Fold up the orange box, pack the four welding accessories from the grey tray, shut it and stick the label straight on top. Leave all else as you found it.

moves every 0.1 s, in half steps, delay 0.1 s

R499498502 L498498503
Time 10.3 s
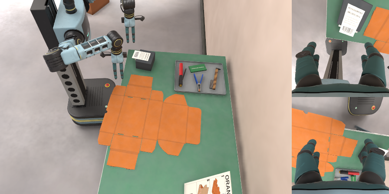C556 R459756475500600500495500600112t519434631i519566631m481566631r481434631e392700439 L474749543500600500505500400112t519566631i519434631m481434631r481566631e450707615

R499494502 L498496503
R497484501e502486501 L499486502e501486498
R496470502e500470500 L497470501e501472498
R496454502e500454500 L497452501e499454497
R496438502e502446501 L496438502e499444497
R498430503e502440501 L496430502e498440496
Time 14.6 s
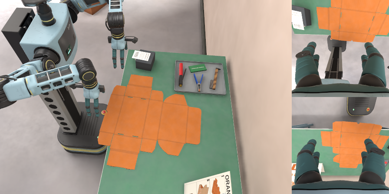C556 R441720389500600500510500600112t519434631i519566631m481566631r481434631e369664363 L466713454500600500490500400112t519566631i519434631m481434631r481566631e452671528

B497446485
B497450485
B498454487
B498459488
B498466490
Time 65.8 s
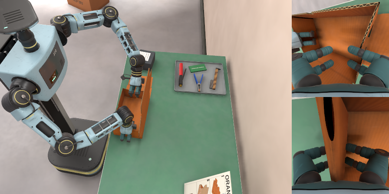C556 R472802391500600499516501599015t519485606i519516608m481516608r481485606e407745352 L482785444491584447515554583029t520522609i519477609m481477609r481524609e446707530

Rm500488491 Lt499506503
R499498494t500505496i500488490r500510492
Ri500488490 Lt499506503
hold
R499502494 Lt499506503r500504503
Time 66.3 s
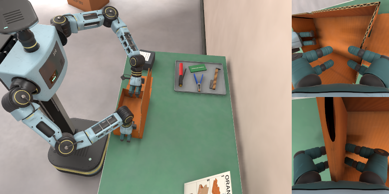C556 R472802391500600499516501599013t519486606i519515608m481515608r481486606e407745352 L482785444491584447515554583029t519523609i519477609m481477609r481524609e446707530

R499506497i500489491r500510492
R499512497
R499518494 Lt500506503
R499522494
R499526494i500490492
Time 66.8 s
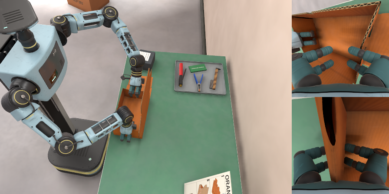C556 R472803391500600498517502599012t519486606i519514607m481514608r481486606e407745352 L482785444492584447515554583030t518523609i519477609m481477609r481523609e446707530

R498528492i500489491m500490491r500509493
R498530492i500490491
hold
R498530492i500491492
Rm500492493
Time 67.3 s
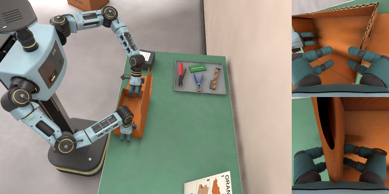C556 R472803391500600497517503599010t519486606i519512606m481512606r481487605e408745352 L482785444491584446516554582030t518523609i519477609m481477609r481524610e447708530

Lr500504502
Rt500502498i500496497m500496497r500505497
Rt500499500i500501500m500501500r500500501 Lr500503502
Rr500499500
hold
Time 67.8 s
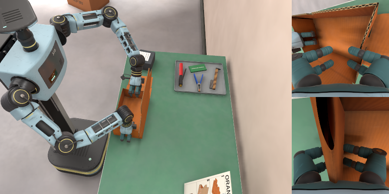C556 R472803391500600497517503599010t519486606i519512606m481512606r481486605e408745352 L482785444491584446516554582030t518523609i519477609m481477609r481524610e447708530

Lt501506503
R497530491507500500500
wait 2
Rr500502499
Lr500502501
Rt500501499i500499499
Rt500501500i500497499m500497499r500503500
R497534491t500505498i500491495m500491495r500508497
Rt500508495i500487491m500487491r500513493 Lt500507504
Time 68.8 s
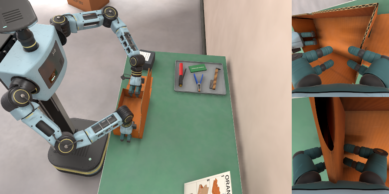C556 R472803391500600497516503599012t519485607i519513606m481513606r481485605e408745352 L482785444491584446515554582030t519523609i519477609m481477609r481524609e447708529

Rm500488492
Rt500508495i500490493m500490493r500512492 Lt499507504
R497534493i500492495m500492495r500512493 Lr500501501
Rt500504498i500496498m500496498r500506497
Rt500499500i500501500m500501500r500499500 Lr500501501
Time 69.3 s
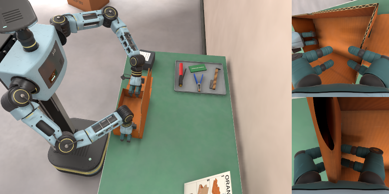C556 R472803391500600495517505598003t519487606i519507604m481506604r481487605e408745353 L482785444491584446515554582030t518523609i519477609m481477609r481524609e447708529

Rt500498500i500503500m500503500r500498500
Rt500498500
hold
R497532491
hold
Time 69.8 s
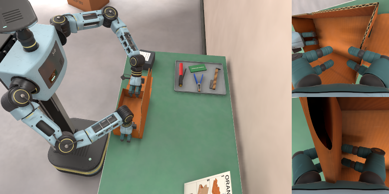C556 R472803391500600496517504599009t519484607i519509605m481509605r481484606e408745353 L482785444491584446515555582030t517523609i519477609m481477609r481523609e447708529

Lt502507504
Rt500501499
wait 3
R497518493t500498502i500499504m500499504r500497503
R496506495
R498494496
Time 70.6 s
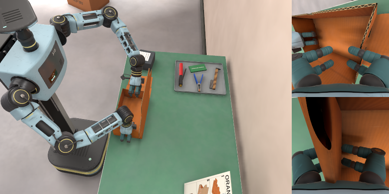C556 R472803391500600497517503599010t519483607i519510605m481509605r481483606e408745352 L482785444491584446515555582030t519523609i519477609m481477609r481523609e447708530

R499486494i500497502m500497502 Lr500503502
R499486494i500501501m500500501
Rt500504498i500495496m500495496r500506497
R498494499t500508495i500489490m500489490r500513492 Lr500505504
Rt500510493i500484486m500485486r500516489 Lr500506504
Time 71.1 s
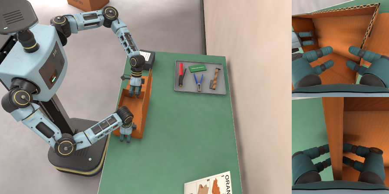C556 R472802390500600499516501599011t519482608i519509610m481509610r481482608e407745351 L482785444491584447515554583031t519524610i519477609m481477609r481521608e446707530

Ri500486488r500512492 Lt500506503
Rt500506496i500488489m500488489r500510493 Lr500507504
R499510497 Lt500505502
R498518499t500505496 Lr500507505
R498524499 Lr500507505
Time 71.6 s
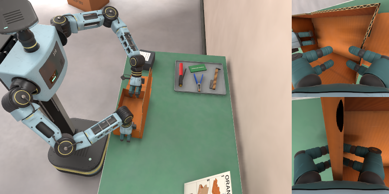C556 R472801391500600500517500599003t519487606i519506608m481506608r481487606e407745351 L482785444491584447515554583031t519524610i519477609m481477609r481522608e446707530

R498522499 Lr500508505
R499524497 Lt500504502
R498528496 Lt501503502
R499530494
R499532494
